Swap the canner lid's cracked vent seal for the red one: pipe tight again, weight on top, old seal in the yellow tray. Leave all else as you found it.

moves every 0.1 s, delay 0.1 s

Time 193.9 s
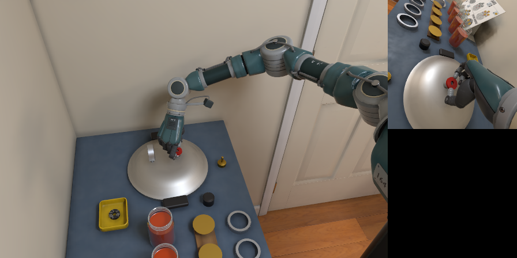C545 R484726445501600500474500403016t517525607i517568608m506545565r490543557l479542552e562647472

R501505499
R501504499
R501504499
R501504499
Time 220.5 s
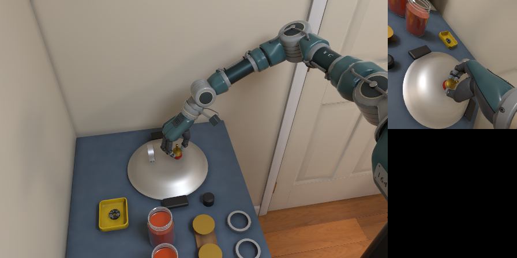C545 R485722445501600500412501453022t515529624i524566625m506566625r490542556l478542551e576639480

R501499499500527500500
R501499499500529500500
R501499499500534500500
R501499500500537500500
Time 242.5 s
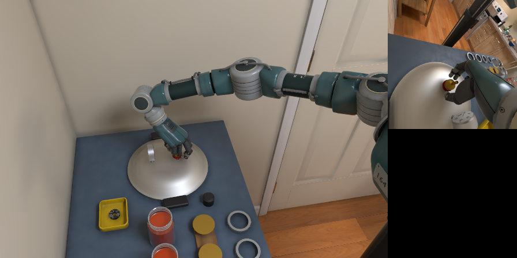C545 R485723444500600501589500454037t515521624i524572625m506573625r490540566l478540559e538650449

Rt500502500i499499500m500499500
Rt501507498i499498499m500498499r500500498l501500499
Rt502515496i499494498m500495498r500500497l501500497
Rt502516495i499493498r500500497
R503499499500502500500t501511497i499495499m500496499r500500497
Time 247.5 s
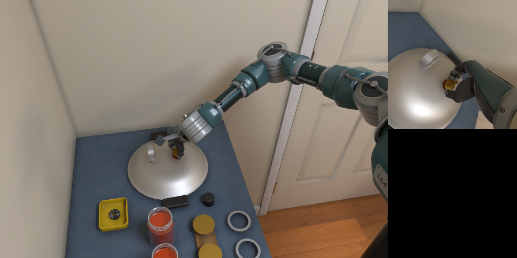C545 R485723445500600499446501584026t516525625i524567625m506566624r490543556l478542551e563649472

R501498498500440501500t499490499i500510500m500510500r500498504l500498504
R501499497499450501500t499492500m500508501r500499503l500499503
R501499498499461501500r500498506l501498505e512484507
R501498498499466501500t500499500r500499504l500500503
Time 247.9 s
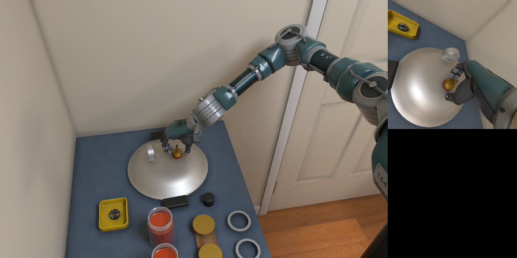C545 R485723445502600500402502519044t515517624i524576625m506576625r490542559l478541554e575640479

R501498499499468501500r500500504l500500503
R501499500500471501500r500500502l500500502
R501499500500473501500r500500502
R501499499500474501500r500500502
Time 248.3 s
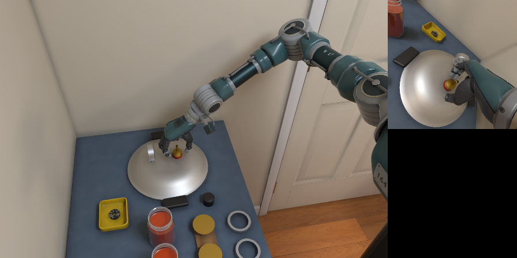C545 R485723444501600500403501474046t515516624i524577625m506577625r490541564l478540558e576637480

R501499498500474501500r500500502l501500501
R501499498500471500500
R501498498500467500500l500499501
R501498498500464501500l500499501
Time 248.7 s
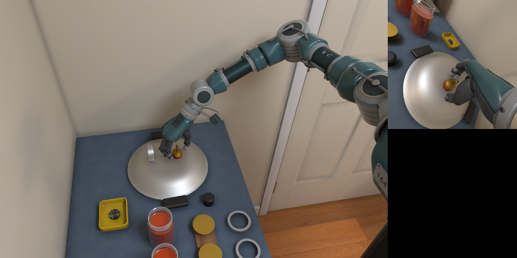C545 R485723445501600501420501440046t515516624i524577625m506577625r490541566l479540559e574639479

R501498498500461501500
R502499498500452500500
R501500498500444500500
R501500499500440501500
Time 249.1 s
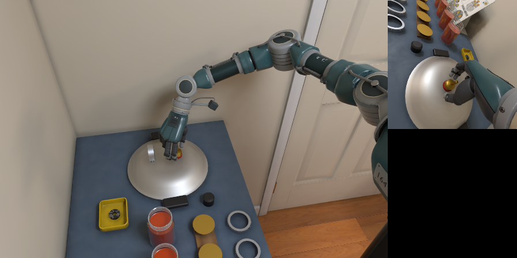C545 R485723445501600501466501406046t515516624i524577625m506577625r490541566l479539560e566645475

R501500499501439501500
R502499500502438500500
R502498499502446500500
R502498499502468499500
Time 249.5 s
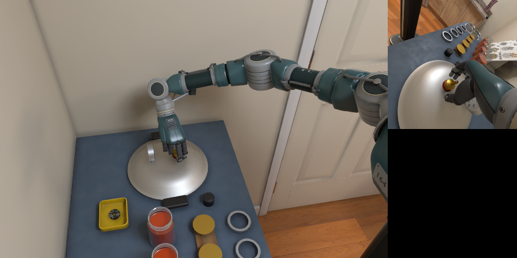C545 R485723444499600499549500413046t515516624i524577625m506577625r490541566l479539560e547652459

hold
hold
R502499501501500500500
hold
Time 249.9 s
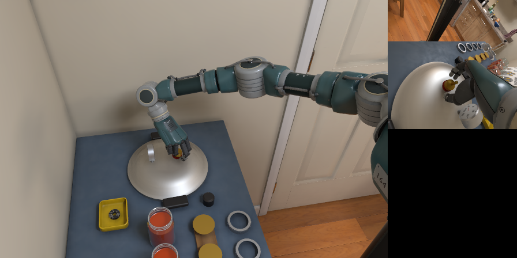C545 R485723444500600500572500430046t515516624i524577625m506577625r490541566l479539560e542652453

hold
Rt500504500i500497500m500496500
Rt500510500i500491500m500490500
R502499499t500512500i500489500m500488500
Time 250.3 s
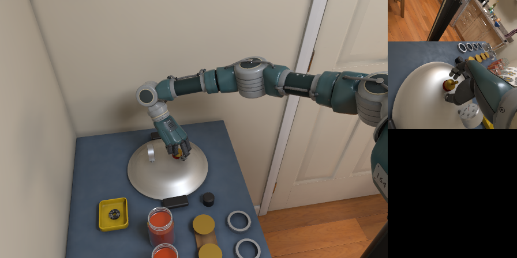C545 R485723445500600500572500430045t515516624i524577625m506576625r490541566l479539560e542652453

Rt500511500i500489500m500488500
Rt500508500i500496500m500495500
Rt500498500i500498500m500500499
Rt501510497i499496499m500494497r500500499l500500499
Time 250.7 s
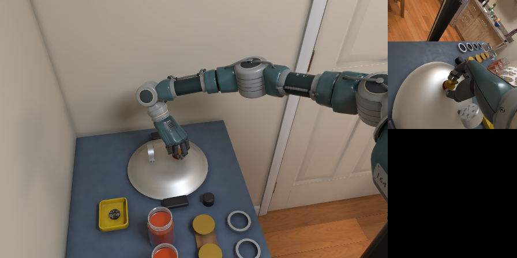C545 R485723445500600501572500430024t515526625i524566625m506566626r490541566l479539560e542652453

Rt502523492i498489497m499487495r500500497l501500497
Rt504535485i497483494m499481492
Rr500500497l501501497
R502499498500507500500t503534486i498482494m500481492r500500497l501500497
R502499498500528500500l500500498e515498517
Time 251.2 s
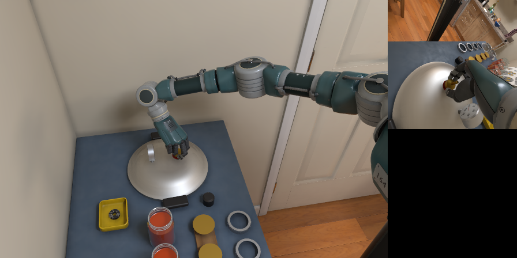C545 R485723445500600501572500430021t516529624i523565625m506565625r490541563l479539557e542652453

R502499499500548500500i497483494r500500497l500500498
R502499499499557501500
R501499499499559501500t506535485m498481491r500500497l500501498
R500499499499559500500e546483534
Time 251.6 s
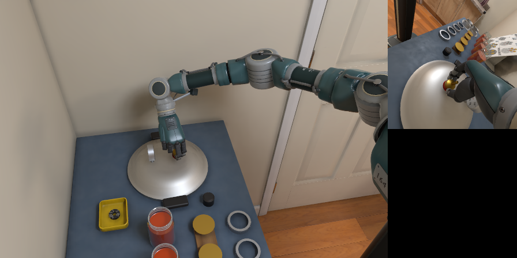C545 R485723445501600501523501403021t513528624i524563625m507565626r490540560l479539554e553651465

R500499499499557500500
R500499499500550500500r500501498l500501498
R501499499500543501500
R501499499500538501500
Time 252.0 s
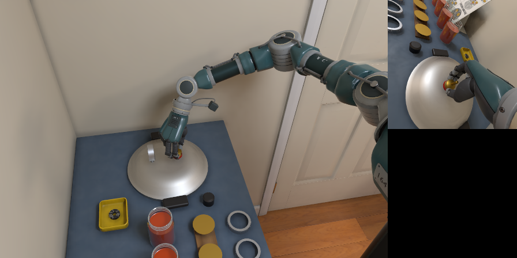C545 R485723444501600501447501415020t514528624i524563625m507565625r490541558l479540552e570643477

R501499500500533500500t506535485m499481492r499501499l500501500
R501499500500529500500
R501499499500527500500
R501500499499527500500
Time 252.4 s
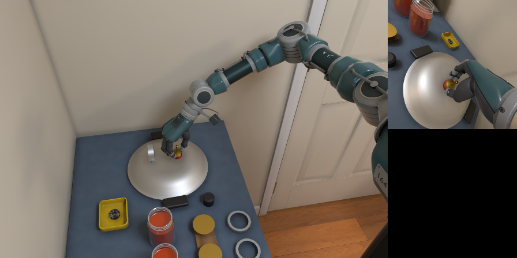C545 R485723444501600501414501450021t515528624i524564625m507565625r490542556l478542551e575639480

R501500499499528500500
R502500499500529500500
R501500499501530500500
R501500500500530500500
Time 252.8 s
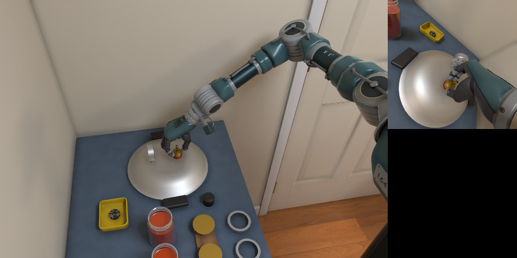C545 R485723444501600500401501486020t515528624i524564625m507565626r490542556l478542551e577638480

R502500500500538500500
R501500500500550499500
R501500500500557499500
R501500500500559500500
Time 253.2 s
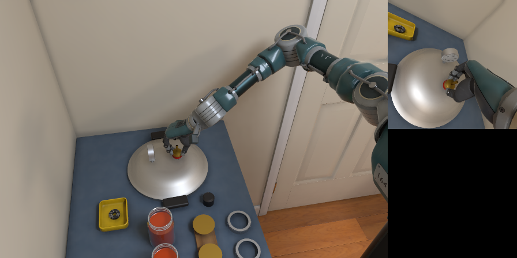C545 R485723444500600499409501540021t515528624i524564625m507564626r490542556l478542551e572643478

R502500500500553500500e467521477
R502500500500544499500
R502500500500536499500
R502500500500531499500
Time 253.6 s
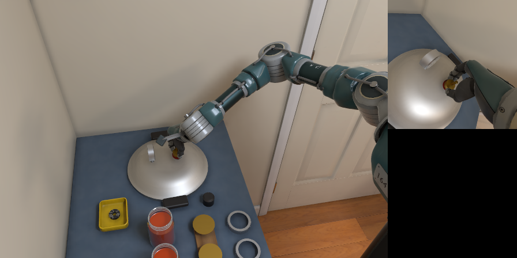C545 R485723444499600499460500592020t515528624i524564625m507564625r490542556l478542551e560651470

R502500500500526499500
R502500500500522499500
R503500500500515500500
hold
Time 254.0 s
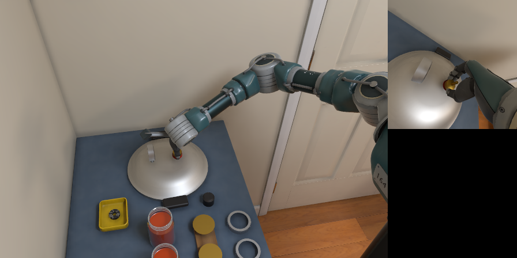C545 R485723444500600500501500600020t512528624i524563625m507565626r490542556l478542551e553656463

R503500500t509533486i498486495m498482492r500501500
hold
Rt510532487i497487495m498483492
R502500500500505499500t510531488m499484493
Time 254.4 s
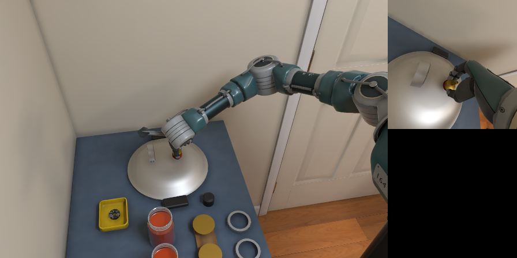C545 R485723444499600500504500600020t512528624i525563625m506564626r490543556l478542551e553657463

R502500500500511499500
R502500500499514500500t508533486i497486495
R502500500499514500500
R502500500500510500500t508535485i497485495m500484493
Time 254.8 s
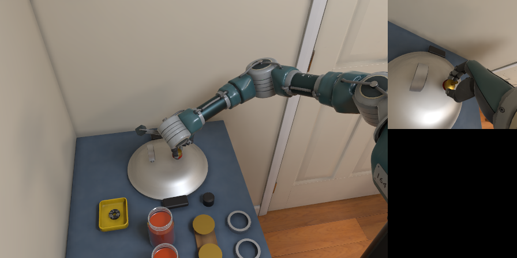C545 R485723444500600500516500599020t514528624i524563625m506563625r490543556l478542551e552658460

hold
hold
Rt509531487i498486495m499485493
Rt504515496i499494498m499493497
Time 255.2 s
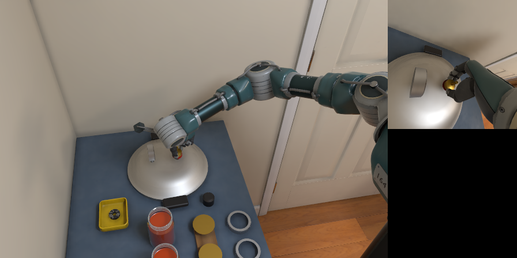C545 R485723444500600500525500597020t513528624i525563625m507564625r490543556l478542551e550659459

Rt499500500i499500500m499500500
Rt500499500i499501500m500501500
Rt500499500i499502500m500502500
Rt501499500i500502500m501503500
R501499499t501498499i500504500m500504500
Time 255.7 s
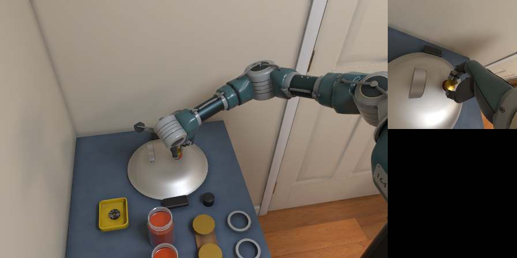C545 R485723445500600500525500597026t513524625i524565625m506565625r490543556l478542551e551659459

Rt501493499i500510500m500509500r500499502l501498502
Rt502491500m500509500r500498506l500499503
Rt501494500r500499504l501498505
Rt501498500r500499503
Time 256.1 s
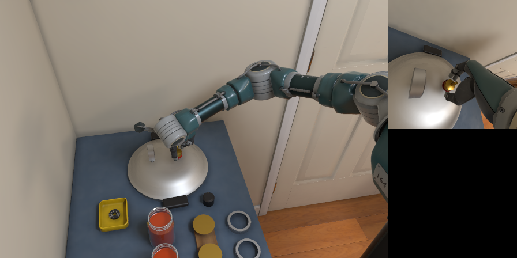C545 R485723445500600500525500597042t514517624i524575625m507575625r490541560l478541554e551659459

Rt500501500r500500502l500500502
Rr500500502l500500502
Rr500500502
R501498500r500500502l500500502
R501493500r500500502
R501485499r500500502l500500501
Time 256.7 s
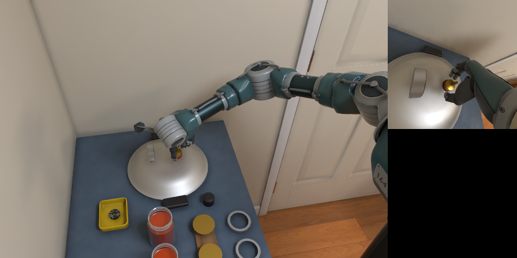C545 R485723445500600500525500597043t515517624i524576625m507576625r490541564l478540558e551659459

R502475499
R502469499e500486506
R509472492501493501500l501499501
R519480480502483504500
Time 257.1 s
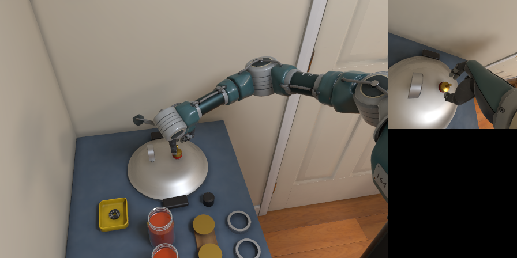C545 R485714445499600500525500597043t515517624i524576625m507576625r490541566l478540559e551655461

R529494471503475506500
R534506467503471507500
R535515466502469507500
R534518466501468508500
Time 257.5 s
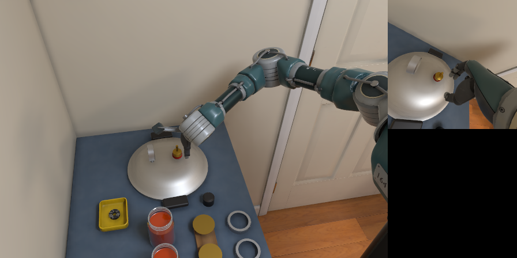C545 R495710435491600502493497600043t515517624i524576625m507576625r490541566l479539560e557652467

R533519467499468508500
R532519468498469508500
R529518472498469508500
R525517476497469507500
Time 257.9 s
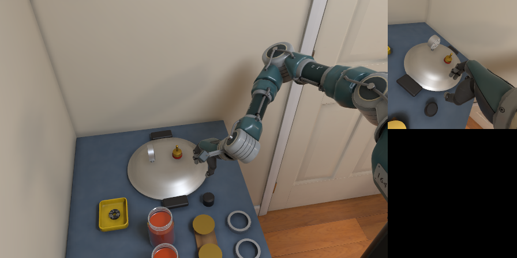C545 R508718421481598495450494587043t515517624i524576625m507576625r490541566l479539560e566652473

R521514480497472506500
R517511484497477505500
R510507490498485503500
hold
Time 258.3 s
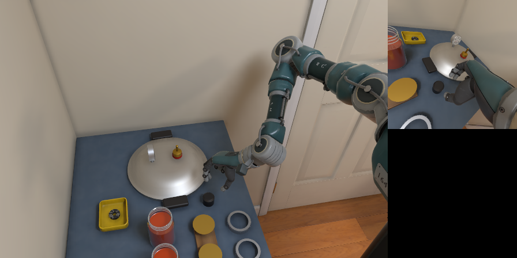C545 R517724412476596483421492561043t515517624i524576625m507576625r490541566l479539560e574649477

R501500499
hold
hold
hold
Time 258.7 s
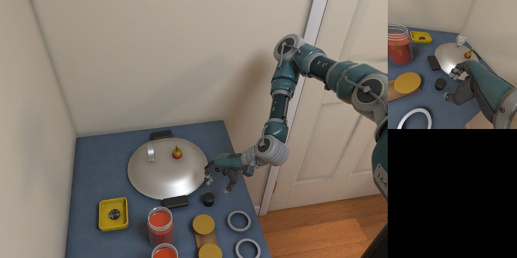C545 R518725411477595480418491556043t515517624i524576625m507576625r490541566l479539560e575648478

hold
R500500500
hold
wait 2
R492505496t500496500i500504500m500504500e493502497
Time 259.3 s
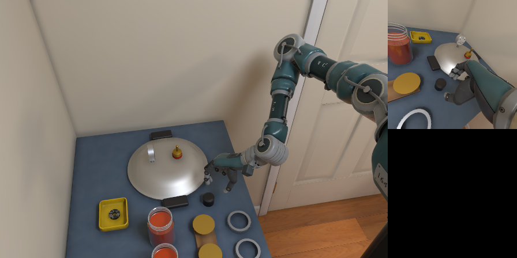C545 R517725411477595480418491556043t515517624i524576625m507576625r490541566l479539560e575648478

R484513492500500501500t500493500i500508500m500507500
R483521491
R489525493
R495523496
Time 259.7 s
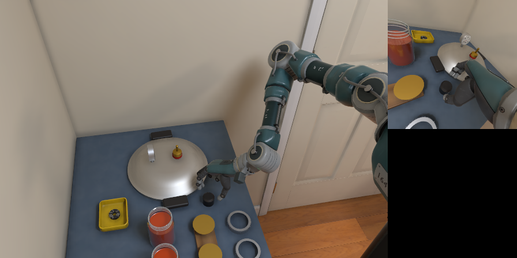C545 R512731409476595480418491556056t515511624i524583625m507582625r490541566l479539560e571653475

R499517498
R501509499
R501503500
hold
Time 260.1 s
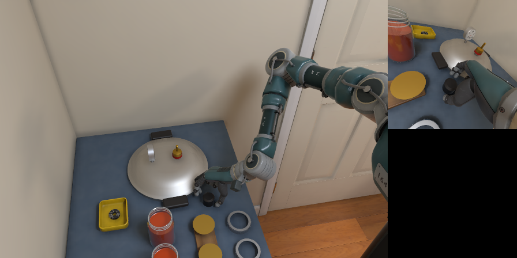C545 R511738408476595480418491556057t515510624i524583625m507583625r490541566l479539560e570657473

hold
Rt500504500i500497500m500497500
Rt500510500i500491500m500491500
Rt500513500i500488500m500488500
Rt500511500i500488500m500488500
Rt501501500i500499500m500499499
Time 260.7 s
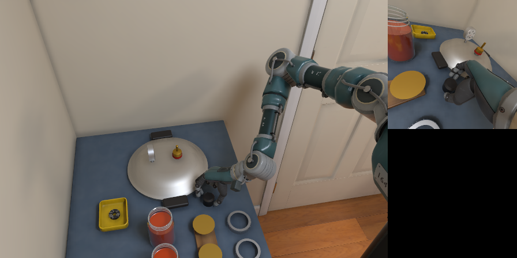C545 R511738408476595480418491556041t515519624i524576625m507575626r490541566l479539560e570657473

Rt501507499i499497500m500497499r500500499l500501498
Rt501515497i499494499m499494498r500500497l501500497
Rt502519495i499490498m499490497l501500497
R501498499r500500497l501500497
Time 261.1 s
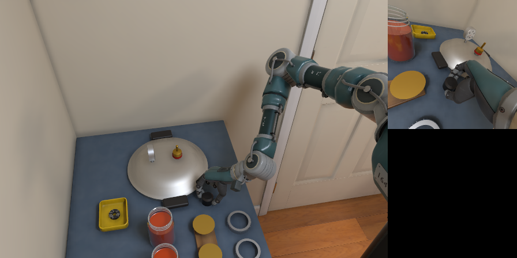C545 R511738408476595480418491556031t515524624i523571625m506570625r490541564l479539558e570657473

R501492499t502518495i499489497m500490497r500500497
R500485500500501500500t501518495l500500498
R496479507500508500500r500500497l500500498
R491474516500515500500i499490498l500500498
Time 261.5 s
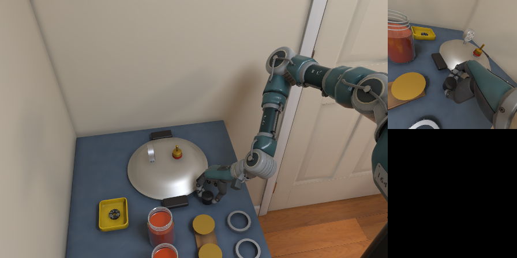C545 R511735408476595480418491557030t515524624i524570625m506569625r490540561l479539555e570656473

R485470525500520500500
R481468531500522500500r500501498l500501498
R479468535500523500500
R478470536500523500500
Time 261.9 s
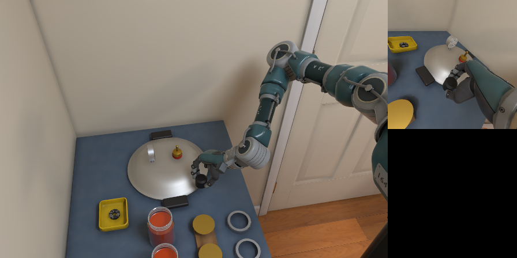C545 R504723418472595487435491576030t515524624i524570625m506569625r490541558l479540553e570652475

R478471536500523500500r500501498l500501499e495488501
R479473534500523500500
R481477531501523500500
R484482526501522500500r499501499l500501500
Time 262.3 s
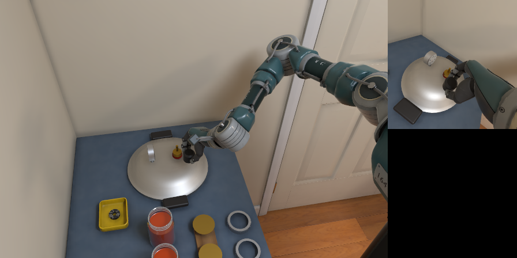C545 R494712434469595497464492593030t515524624i524570625m506569625r490542556l478541551e568647475

R487488520500515500500
R490493515500508501500
R496497509
hold
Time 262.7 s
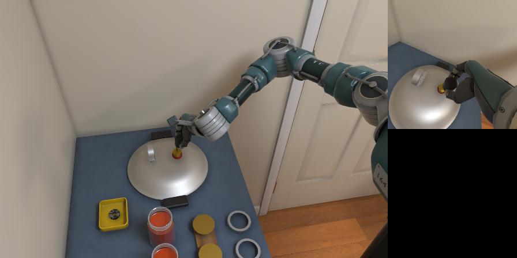C545 R488707443469595504486492599030t515524624i524570625m506569625r490543556l478542551e565648473

hold
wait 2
R501499499
R500500499
R498501499500500499500
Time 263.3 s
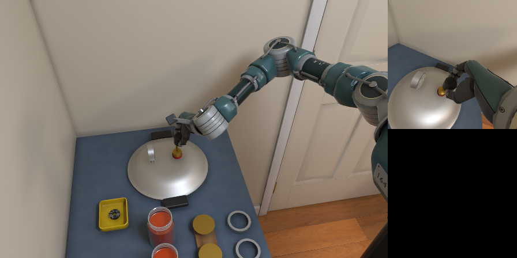C545 R488707444469595504486491599030t515524624i524570625m506569625r490543556l478542551e565648474

R497502499
R496502499500500499500
R496503499500500499500
R497503498
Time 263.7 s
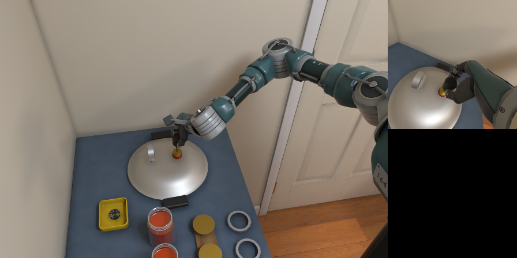C545 R486708444470595504486491599030t515524624i524570625m506569625r490543556l478542551e564649473

R499503499
R501504499
R502504499
R501504499
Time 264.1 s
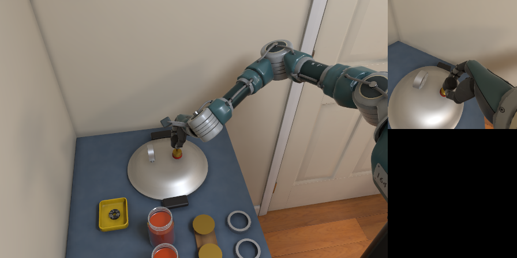C545 R485710444471596504486492599030t515524624i524570625m506569625r490543556l478542551e563650472

R501504499
R501505499
R501505499
R501504500
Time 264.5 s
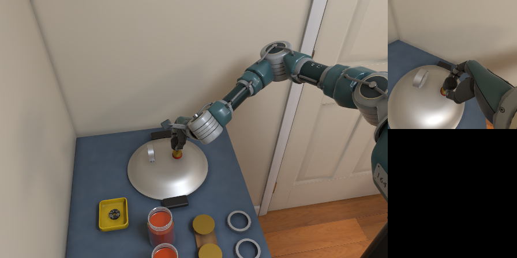C545 R485712444471596504486492599030t515524624i524570625m506569625r490543556l478542551e563650472

R501504499
R501504499
R501505499
R501504499
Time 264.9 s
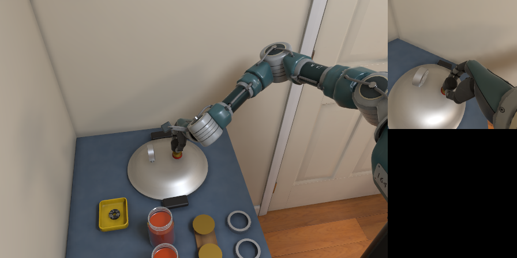C545 R485714444471596504486492599030t515524624i524570625m506569625r490543556l478542551e563651471

R501504499
R501503499
hold
R501499499
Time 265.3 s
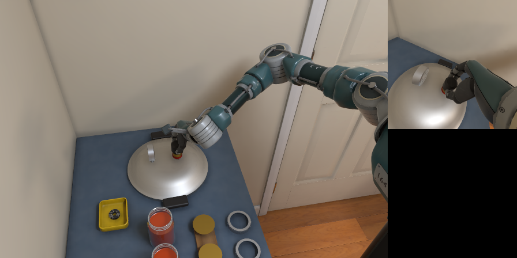C545 R485716444471596504486492599030t515524624i524570625m506569625r490543556l478542551e563652471

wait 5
Rt501517496i499491498m500492498
R501499500t501508498i499496499m500496499
Rt500499500i500501500m500500499
Rm500501500
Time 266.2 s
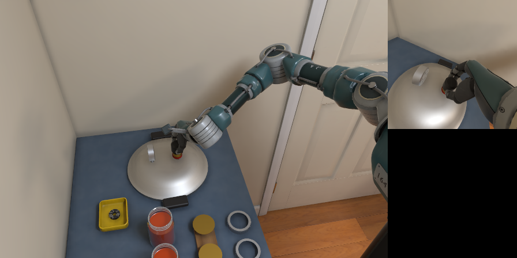C545 R485716444471596504486492599031t515523624i524570625m506569625r490543556l478542551e563652471

Rt500499500i500502500m500502500
Rt500499500i500502500m500502500
Rt500497500i500504500m500504500
Rt501490500i500509500m500510500r500500503l501498503
Ri500509500m500510500r500499503l500499502
Rr500498507l501498505
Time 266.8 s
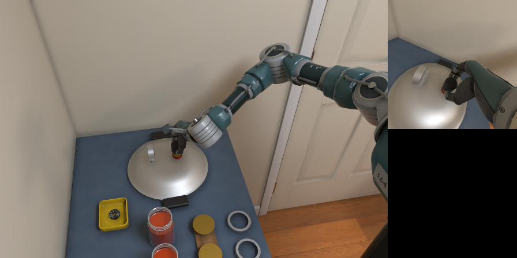C545 R485716444471596504486492599042t514518624i524576625m506575625r490542556l478541552e563652471

Rm500503500r500499503l500499503
Rr500500502
Rr500500502l500500502
hold
Rr500500502
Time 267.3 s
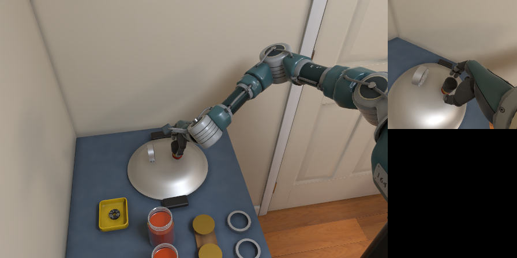C545 R485716444471596504486492599056t515512624i524582625m506582625r490541563l478539557e563652471

R501494499r500500502l501500502
R501487499r500500502
R502480499
R502475498r500499501
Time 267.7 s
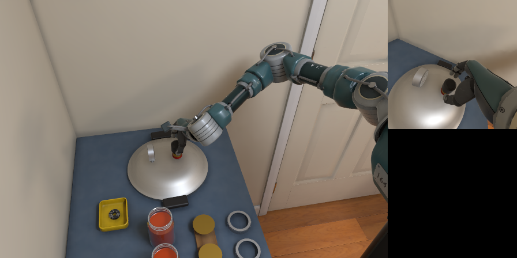C545 R485713444471596504486492599056t515511624i524582625m506582625r490541565l479539559e563651471

R506472497500497500500
R513470495500493500500
R522470493501491500500
R528470490501489500500
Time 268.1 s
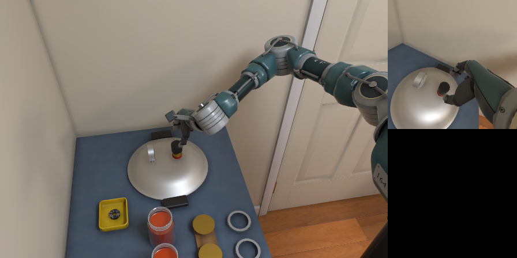C545 R488701443471596502480492598056t515511624i524582625m506582625r490540566l479539559e565647474

R528473489500488500500
R525476490500488500500
R522481492500492500500
R518484493500495499500
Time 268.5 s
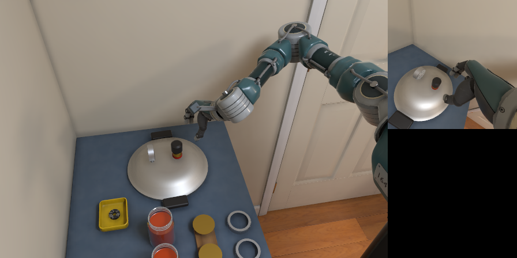C545 R499690439470595498465491593056t515511624i524582625m506582625r490540566l479539559e574639479

R512490495
hold
hold
hold
